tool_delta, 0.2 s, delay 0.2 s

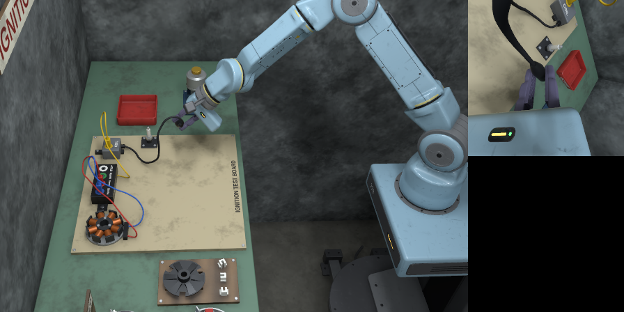R -107 885 1065, -73 68 -9, -67 -68 31, 16. Camera 977, 3 69 73, 100 -4 0

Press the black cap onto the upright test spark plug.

R492515507484510568484
